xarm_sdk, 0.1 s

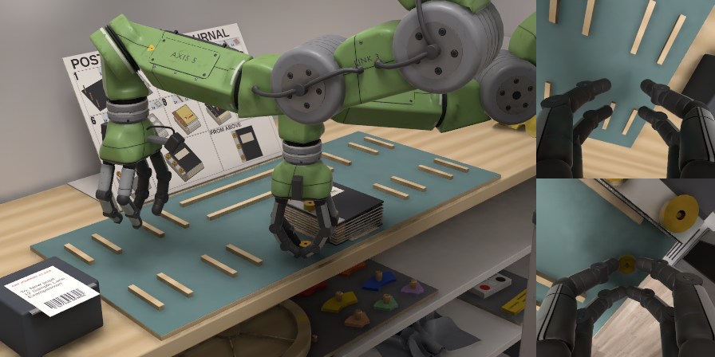R 333 123 29, 0 0 -100, -81 -58 0, 16, tips 18 -14 146, 18 18 146, -18 6 144, -18 -6 144. L 481 330 109, 0 0 -100, -32 95 0, 32, tips 18 24 147, 18 -24 146, -18 -24 147, -18 24 146. Base. Camera -495 939 626, 69 -62 -38, -67 -74 -2
right.set_servo_cartesian([332.9, 122.7, 29.2, 179.8, 0.1, -54.4])
right.set_gripper_position(105)
right.move_thumb(18.2, -13.7, 145.9)
right.move_index(18.4, 17.9, 146.4)
right.move_middle(-18.4, 6.4, 143.7)
right.move_ring(-18.4, -5.7, 143.6)
left.set_servo_cartesian([481.5, 329.9, 109.3, -179.8, 0.2, -161.2])
left.set_gripper_position(219)
left.move_thumb(18.5, 24.1, 146.7)
left.move_index(18.4, -24.4, 146.2)
left.move_middle(-18.4, -23.8, 146.7)
left.move_ring(-18.4, 23.8, 146.4)
base.move(0.0, 0.0, 0.0)

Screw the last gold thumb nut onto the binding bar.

right.set_servo_cartesian([333.7, 122.6, 49.6, 179.9, 0.1, -54.4])
right.set_gripper_position(7)
right.move_thumb(18.2, -5.7, 142.9)
right.move_index(18.4, 5.9, 142.4)
right.move_middle(-18.4, 2.4, 141.7)
right.move_ring(-18.4, -1.7, 141.6)
left.set_servo_cartesian([481.3, 329.8, 109.4, -179.8, 0.2, -161.1])
left.move_thumb(18.5, 23.3, 146.6)
left.move_index(18.4, -25.0, 147.0)
left.move_middle(-18.4, -23.5, 146.8)
left.move_ring(-18.4, 23.1, 146.3)
base.move(0.0, -0.2, 0.0)
